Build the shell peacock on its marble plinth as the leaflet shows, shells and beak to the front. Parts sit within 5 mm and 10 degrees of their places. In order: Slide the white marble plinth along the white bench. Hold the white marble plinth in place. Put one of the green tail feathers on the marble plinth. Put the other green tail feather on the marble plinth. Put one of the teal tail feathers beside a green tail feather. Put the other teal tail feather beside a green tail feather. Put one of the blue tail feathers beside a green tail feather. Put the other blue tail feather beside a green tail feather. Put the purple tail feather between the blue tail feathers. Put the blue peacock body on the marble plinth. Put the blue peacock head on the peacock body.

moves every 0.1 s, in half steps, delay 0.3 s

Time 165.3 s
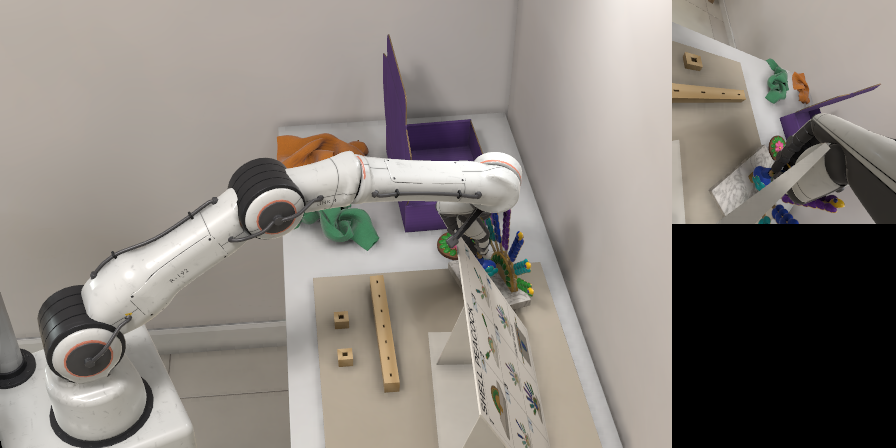C540 R560827621537592515443509582000t522555676i533572676m509580678r485561579l469559572e466738549

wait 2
R497504497
R497510497
R499510498
R499506498
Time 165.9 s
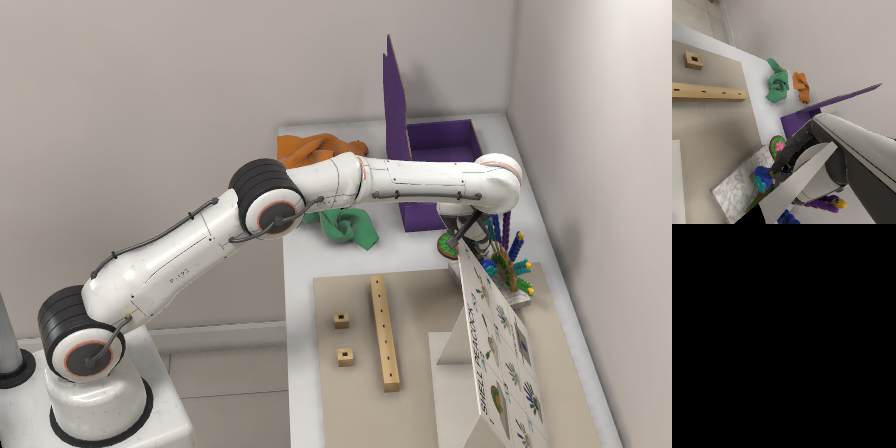C540 R560827621537592515443509582000t522555676i533572676m509580678r485561579l469559572e466739549

R497502500
R497500500
R499500498
hold
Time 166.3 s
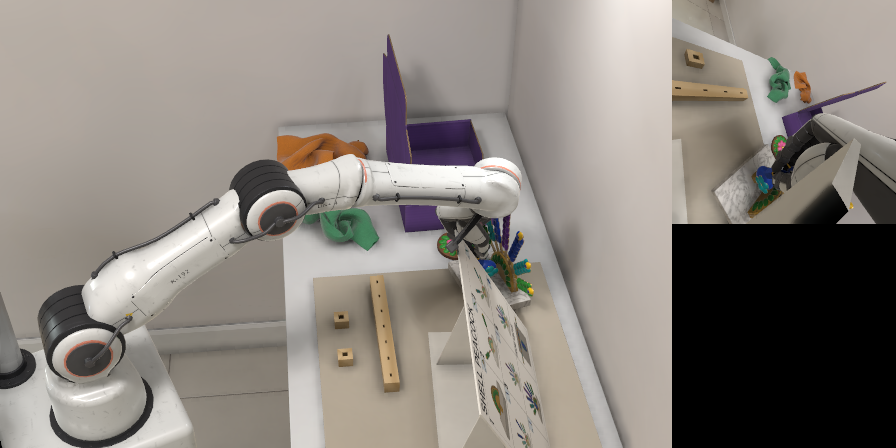C540 R560830621537592515443509582000t522555676i533572676m509580678r485561579l469559572e466739550

hold
Rt499504499m500495498
Rt501500500m500499500
Rt500499500i500501500m500501500
Rt500499500i500502500m500502500
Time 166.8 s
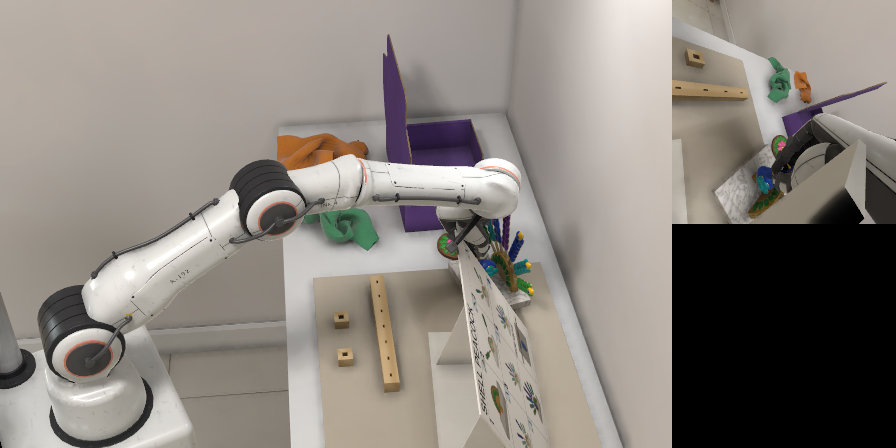C540 R560830621537592515443509582000t522555676i533572676m509580678r485561579l469559572e466739550

Rt499498499i500503500m500503499
Rt499497500i500504501m500503500
Rt499491500i501513501m500509500r500497504l501498504
Rt500488500i501517501m500510500r501496505l500498504
